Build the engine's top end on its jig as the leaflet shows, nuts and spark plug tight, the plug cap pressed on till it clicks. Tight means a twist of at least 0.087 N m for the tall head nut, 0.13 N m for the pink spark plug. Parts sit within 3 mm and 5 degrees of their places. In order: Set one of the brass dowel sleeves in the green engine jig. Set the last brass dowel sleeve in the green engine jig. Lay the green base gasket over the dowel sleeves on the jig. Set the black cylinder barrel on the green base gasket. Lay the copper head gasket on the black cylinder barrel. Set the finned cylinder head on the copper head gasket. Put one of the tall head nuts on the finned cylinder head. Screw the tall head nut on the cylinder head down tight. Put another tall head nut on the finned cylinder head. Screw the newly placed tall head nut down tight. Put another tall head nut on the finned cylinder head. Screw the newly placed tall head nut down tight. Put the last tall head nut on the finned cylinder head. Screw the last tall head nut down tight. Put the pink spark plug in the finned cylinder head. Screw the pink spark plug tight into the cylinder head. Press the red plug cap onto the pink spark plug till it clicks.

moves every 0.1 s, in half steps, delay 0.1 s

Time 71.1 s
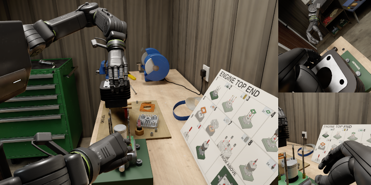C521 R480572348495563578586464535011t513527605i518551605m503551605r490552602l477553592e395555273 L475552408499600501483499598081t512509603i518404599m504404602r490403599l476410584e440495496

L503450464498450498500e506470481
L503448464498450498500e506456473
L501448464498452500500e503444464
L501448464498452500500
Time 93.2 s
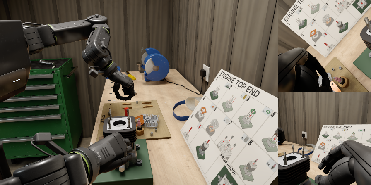C521 R480572348495563578586464535011t513527605i518551605m503551605r490552602l477553592e395555273 L482574422499600506400499503000t514467590i516458592m505464559r492466553l482467548e448510493

L502516521509530498500t500509501i499488500m500500502l500500501
L503520527511540498500t500513501i498485500r500500502
L502522529511544498500m500500502l500500501
L502522529511546498500i499494500m500500501l500500501
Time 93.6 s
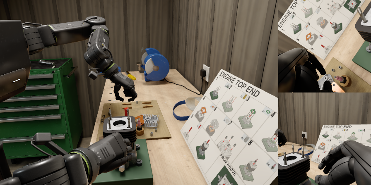C521 R480572348495563578586464535011t513527605i518551605m503551605r490552602l477553592e395555273 L483577425501599511402499522012t514478591i514444592m505464562r492466555l482467549e443512498

L502524529511546498500t500502499
L502524529511544498500
L502524529511544498500
L503522527511544496500
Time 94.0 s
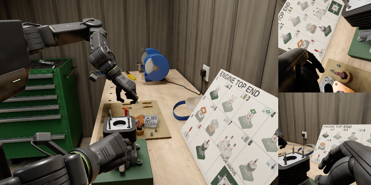C521 R480572348495563578586464535011t513527605i518551605m503551605r490552602l477553592e395555273 L484581430506598516411498546015t514480590i514441592m505464562r492466555l482467550e437514503

L502522529511544496500
L503522527511544494500
L502524529511544494500
L502524529509544494500e472516517
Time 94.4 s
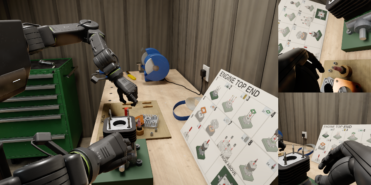C521 R480572348495563578586464535011t513527605i518551605m503551605r490552602l477553592e395555273 L485585435513597521426496567015t514480590i514441592m505464562r492466555l482467550e432516506

L502524529509544494500e470516518
L502522531507544493500e470516516
L502522531508544491500e473512515
L502522531508544491500e475510511
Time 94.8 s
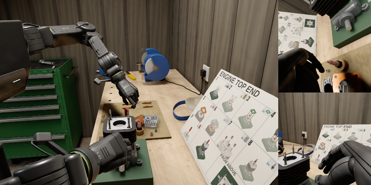C521 R480572348495563578586464535011t513527605i518551605m503551605r490552602l477553592e395555273 L486589440522595521445494584015t514480590i514441592m505464562r492466555l482467550e426518510

L502524529508546491500e480510508
L502524529508546491500e482510509
L502524529508546491500e484508507
L502522531508544489500e487508505
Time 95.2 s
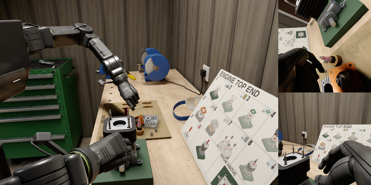C521 R480572348495563578586464535011t513527605i518551605m503551605r490552602l477553592e395555273 L486593445532593518469492595015t514480590i514441592m505464562r492466555l482467550e423520511

L502520529508542489500e489506504
L501516525506534491500
L501512516505526495500
L500506510503514496500
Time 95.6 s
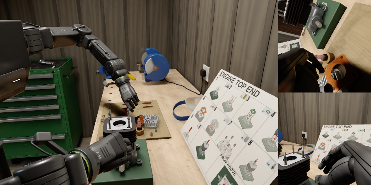C521 R480572348495563578586464535011t513527605i518551605m503551605r490552602l477553592e395555273 L487596449540591514489490599015t514480590i514441592m505464562r492466555l482467550e421521512

hold
hold
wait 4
L498500500
hold
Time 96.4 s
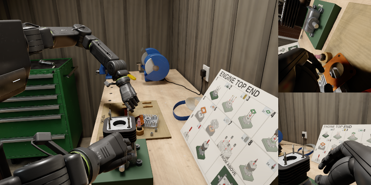C521 R480572348495563578586464535011t513527605i518551605m503551605r490552602l477553592e395555273 L488597450541590513491489599015t514480590i514441592m505464562r492466555l482467550e421521512

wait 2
L502522502498502500500
L505542505
L509554506496502499500
L509550504
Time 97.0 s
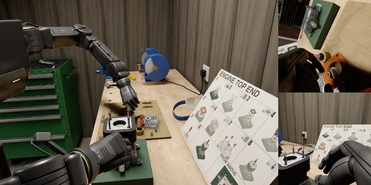C521 R480572348495563578586464535011t513527605i518551605m503551605r490552602l477553592e395555273 L488601450541590512492490599015t514480590i514441592m505464562r492466555l482467550e423522511

L507538504
L504526503
L502514502
hold
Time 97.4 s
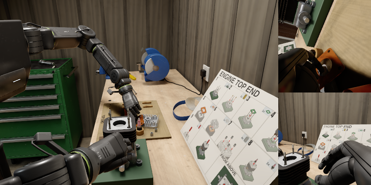C521 R480572348495563578586464535011t513527605i518551605m503551605r490552602l477553592e395555273 L490607451541590511492491599015t514480590i514441592m505464562r492466555l482467550e426523510

hold
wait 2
L498502498
L498504498
L498504498
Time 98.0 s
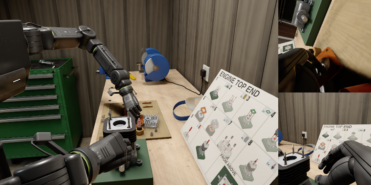C521 R480572348495563578586464535011t513527605i518551605m503551605r490552602l477553592e395555273 L490608451541590511492491599015t514480590i514441592m505464562r492466555l482467550e427523509

hold
hold
hold
Lt500495500i500505500
hold
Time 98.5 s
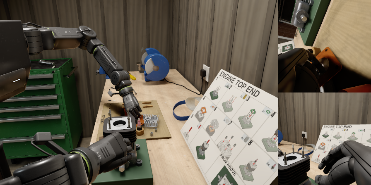C521 R480572348495563578586464535011t513527605i518551605m503551605r490552602l477553592e395555273 L490609451541590511492491599013t514479590i514443592m505464562r492466555l482467550e427523509

Li500505500
Li500505500
Lt500499500i501505500
Lt500498500i501505500
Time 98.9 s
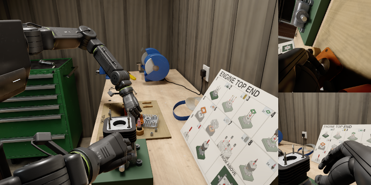C521 R480572348495563578586464535011t513527605i518551605m503551605r490552602l477553592e395555273 L490609451541590511492491599006t514475590i515449592m505464562r492466555l482467550e427523509

Lt500497500i501505500
Lt500499499i500502499
Lt500496497i500504497m500500498r500500498l500500499
Lt501494496i501505496m500500497l500500498
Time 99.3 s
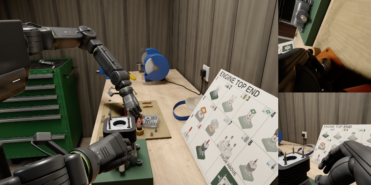C521 R480572348495563578586464535011t513527605i518551605m503551605r490552602l477553592e395555273 L490609451541590511492491599005t514475591i515451592m506464562r492466555l482467549e427523509

Lt501494497r500500497
Lt501493497i501508497m500500497l501500498
Lr500500498l501500498
Lm500500497r500500498
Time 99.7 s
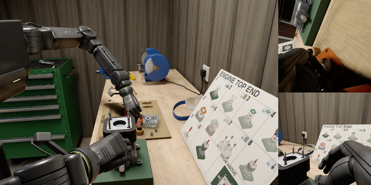C521 R480572348495563578586464535011t513527605i518551605m503551605r490552602l477553592e395555273 L490609451541590511492491599005t515475591i515451592m506464558r492466552l483467547e427523509

hold
Lm500500497r500500498l500500498
hold
Lr500500498l500500498
Lm500499499l500499499
hold
Lt500494497i501505497r500499499
Lt500498499i500502499r500499500
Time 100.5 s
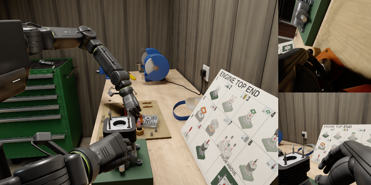C521 R480572348495563578586464535011t513527605i518551605m503551605r490552602l477553592e395555273 L490609451541590511492491599006t515475591i515451592m506463553r492466548l482466544e427523509

Lt500501500i500499500m500501501r500500501l500501500
Lt500502500r500501501
Lt500503500i500497500
Lt500504500i499493500m500500502r500500502l500500501
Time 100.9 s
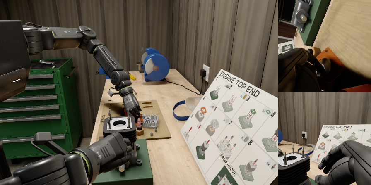C521 R480572348495563578586464535011t513527605i518551605m503551605r490552602l477553592e395555273 L490609451541590511492491599008t515477591i515449592m506464554r492466549l482467544e427523509

Lt500502500m500500505r500500503l500500503
Lt500499500m500500505r500501503
Lm500500505r500501502l500501504
Li500500499r499500502
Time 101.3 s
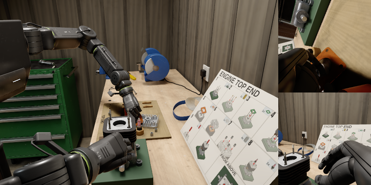C521 R480572348495563578586464535011t513527605i518551605m503551605r490552602l477553592e395555273 L490609451541590511492491599012t514478591i514443592m506464560r492467552l482467547e427523509

Lr499499503l500500503
L498502502m500499501
L499504504
hold
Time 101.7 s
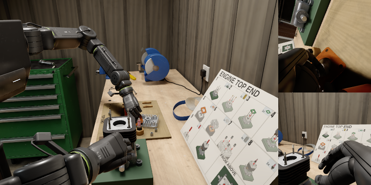C521 R480572348495563578586464535011t513527605i518551605m503551605r490552602l477553592e395555273 L490609451541590511492491599011t514477591i514444591m506463562r491466555l482467550e427523509

hold
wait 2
L494500499
L492500500
L492502500
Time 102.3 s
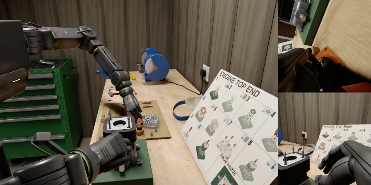C521 R480572348495563578586464535011t513527605i518551605m503551605r490552602l477553592e395555273 L490610451541590511492491599011t514477591i514444591m506463562r491466555l482467550e427524509

L494500501
hold
hold
hold
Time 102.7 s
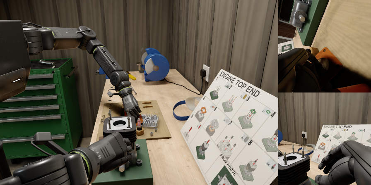C521 R480572348495563578586464535011t513527605i518551605m503551605r490552602l477553592e395555273 L489610451541590511492491599011t514477591i514444591m506463562r491466555l482467550e427524509

Lt500495499i501505500
hold
Lt500496500i500505500
Lt500500501i500505500
Lt500501499i500502499
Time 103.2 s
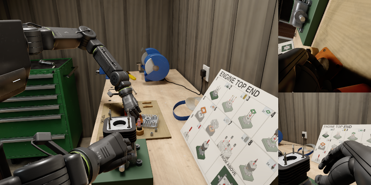C521 R480572348495563578586464535011t513527605i518551605m503551605r490552602l477553592e395555273 L489610451541590511492491599005t514474591i515449592m506463562r491466555l482467550e427524509

Lt500498498i500503498m500500498r500500498l501500498
Lm500500497
Lt501495498i501503499r500500498l501500498
Li501504499m500500497r500500498l500500498
Lt501494498r500500498
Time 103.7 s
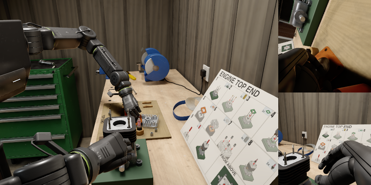C521 R480572348495563578586464535011t513527605i518551605m503551605r490552602l477553592e395555273 L489610451541590511492491599005t514474590i515450591m506463559r491466553l482467548e427524509

Lm500500497r500500498l501500498
Lr500500498
Lm500500498r500500498l500499498
Lm500500498r500500498l500500498
hold
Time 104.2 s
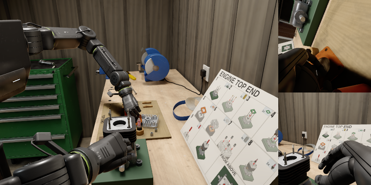C521 R480572348495563578586464535011t513527605i518551605m503551605r490552602l477553592e395555273 L489610451541590511492491599005t515474591i516450591m506463555r492466549l482467545e426524509

Lm500500498r500499498l500499498
hold
L498492500
L498486500
L498478500
L496474497t501496498i500503499r500499500
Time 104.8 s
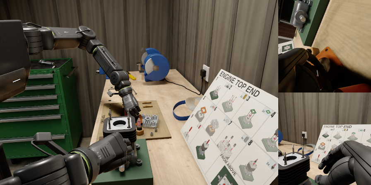C521 R480572348495563578586464535011t513527605i518551605m503551605r490552602l477553592e395555273 L489609451541590511492491599005t515474590i516450592m506463553r492465548l482465543e426523510

L496468497
L498466500t501495498i501505498
L498468500
L498476500
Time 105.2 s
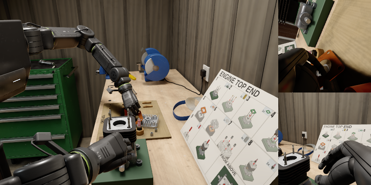C521 R480572348495563578586464535011t513527605i518551605m503551605r490552602l477553592e395555273 L489604451542590511492491599004t515473590i515450592m506463553r492465548l482465543e423522511

L498484498
hold
L498496500
hold
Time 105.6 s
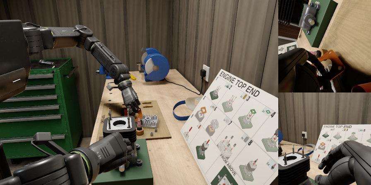C521 R480572348495563578586464535011t513527605i518551605m503551605r490552602l477553592e395555273 L489601451541590511492491599004t515473590i516450592m506463553r492465548l482465543e423522511

hold
hold
L498484500
L498468500t500495499i500506497m500499500r500499499
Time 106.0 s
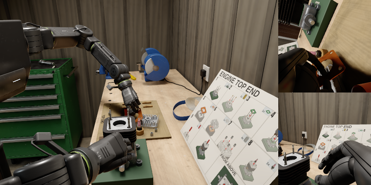C521 R480572348495563578586464535011t513527605i518551605m503551605r490552602l477553592e395555273 L489601451541590511492491599002t515472590i516451592m506463553r492465548l482465543e422522511

L498456498t500497499i500504498
L496454497t500498499i500503499
L498460500t499499502i500502502m499501509r500502509l500502507
L498474500t499498502
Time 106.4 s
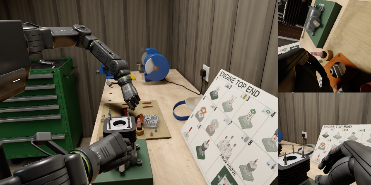C521 R480572348495563578586464535011t513527605i518551605m503551605r490552602l477553592e395555273 L489595451542590511492491599000t515467588i516456590m506462553r492464547l482466543e420521513

L498488500t499497502
Lt500496500
Lt501498498i501503498m500500501r499500500
L498504500r500500499
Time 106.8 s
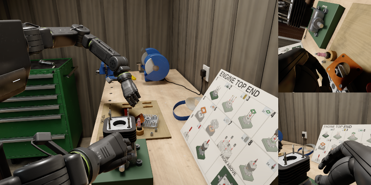C521 R480572348495563578586464535011t513527605i518551605m503551605r490552602l477553592e395555273 L489592451541590511492491599000t514466591i516456592m505464562r492466556l482467550e419521513

L498520502t500503499i499498499
L496536501t499509501i498489500
L495546503t499513502i498485501
L495548503i499488500r500500501
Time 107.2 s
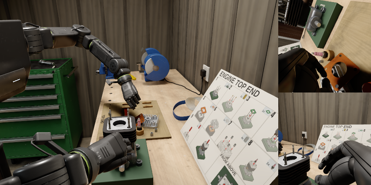C521 R480572348495563578586464535011t513527605i518551605m503551605r490552602l477553592e395555273 L489597451541590511492491599006t514474591i515447592m505464562r492466555l482467550e421521512

L499546504t500506500i499494500
L502542502
L504536501
L504530501
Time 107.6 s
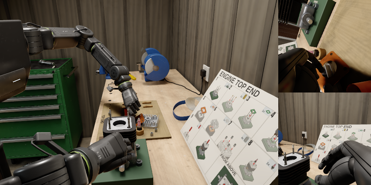C521 R480572348495563578586464535011t513527605i518551605m503551605r490552602l477553592e395555273 L490605452541590511492491599015t514480591i514441592m505464562r492466556l482467550e424523511

L504524501
L502516500
hold
hold
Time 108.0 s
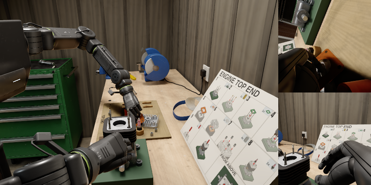C521 R480572348495563578586464535011t513527605i518551605m503551605r490552602l477553592e395555273 L490608452541590511492491599015t514480591i514441592m505464562r492466556l482467550e426524510

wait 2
L498500500
L500502500
L498504500
L498506500
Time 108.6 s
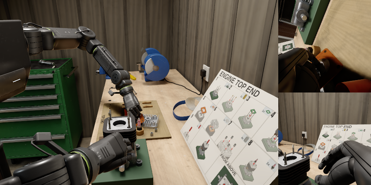C521 R480572348495563578586464535011t513527605i518551605m503551605r490552602l477553592e395555273 L490609452541590511492491599015t514480591i514441592m505464562r492466556l482467550e426524510

hold
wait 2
Lt500499500i500501500
Lt501495500i501505500
hold
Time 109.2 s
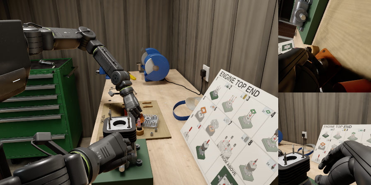C521 R480572348495563578586464535011t513527605i518551605m503551605r490552602l477553592e395555273 L490609452541590511492491599014t514479591i514442592m505464562r492466556l482467550e426524509

Li500505500
Li500505500
Lt500499500i501505500
Lt500498500i501505500
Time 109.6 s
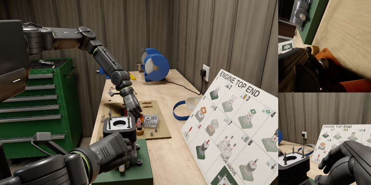C521 R480572348495563578586464535011t513527605i518551605m503551605r490552602l477553592e395555273 L490609452541590511492491599006t515475591i515448592m505464562r492466556l482467550e426524509

Lt499501500
Lt500499498i500502498r500500499
Lt500496497i500503497m500500498r500500497l501500498
Lt501496498m500500497
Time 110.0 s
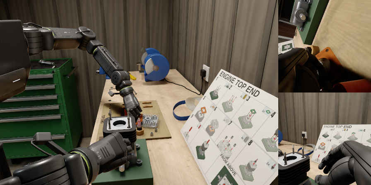C521 R480572348495563578586464535011t513527605i518551605m503551605r490552602l477553592e395555273 L490609452541590511492491599005t514475591i515451591m505464562r492466555l482467550e426524509

Lt501495498i501504499r500500497
Lm500500497l501500498
Lr500500498
Li500503499m500500497r500500498l500500498
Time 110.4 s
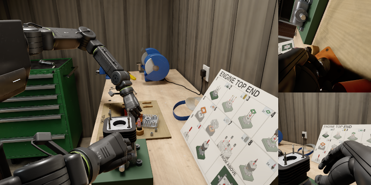C521 R480572348495563578586464535011t513527605i518551605m503551605r490552602l477553592e395555273 L490609452541590511492491599005t515475591i516451591m505464557r492466551l483467547e426524509

hold
Lm500500498r500500498l500499498
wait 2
L492500498499500504500m500499499r499499499l500499499
L484500497498498508500
L478500498496498511500
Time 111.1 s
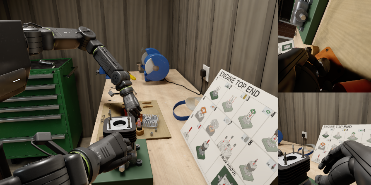C521 R480572348495563578586464535011t513527605i518551605m503551605r490552602l477553592e395555273 L490610452541591511493491599005t515475591i515451591m505463555r492466549l482466544e426524510

L476500497495498513500
L474500497495498513500
L475500495495498513500
L475502495497498516500
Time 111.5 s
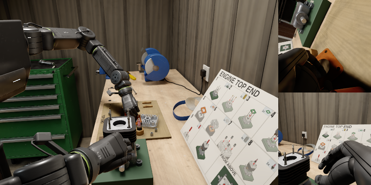C521 R480572348495563578586464535011t513527605i518551605m503551605r490552602l477553592e395555273 L486610452534594509492493599005t515474590i515450592m505463554r491465549l482466544e425524510

L476502497496498518500
L476504497494498517500
L478504498494496517500
L478504498494496519500
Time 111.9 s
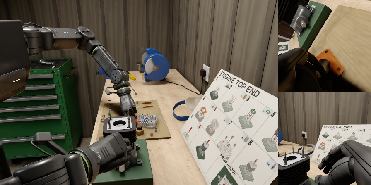C521 R480572348495563578586464535011t513527605i518551605m503551605r490552602l477553592e395555273 L482611451524597507491495599005t515474590i515451592m505463554r491465549l482466544e425525510

L478506498494496521500
L478506496494496521500
L478506496494496519500
L480504496494498517500
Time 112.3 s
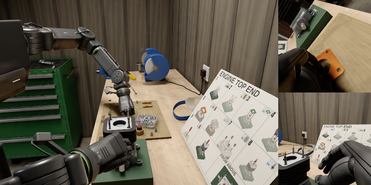C521 R480572348495563578586464535011t513527605i518551605m503551605r490552602l477553592e395555273 L478612450513599504489498599005t515474590i515451592m505463554r491465549l482466544e425525510

L482504496495498515500
L484506497495498513500
L486506497498498512500
L490506498498498510500
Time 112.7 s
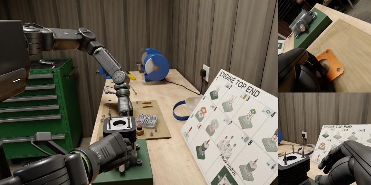C521 R480572348495563578586464535011t513527605i518551605m503551605r490552602l477553592e395555273 L475613450504600501488500599005t515474590i515450592m505463554r491465549l482466544e426526509

L492504498
hold
L496500499500500502500
hold
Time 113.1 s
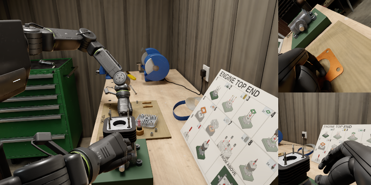C521 R480572348495563578586464535011t513527605i518551605m503551605r490552602l477553592e395555273 L474614450500600500487500599005t515474590i515450592m505463554r491465549l482466544e426526509

hold
hold
Lt500498499i500502499
Lt499500500i500501500
Lt500501500i500499500
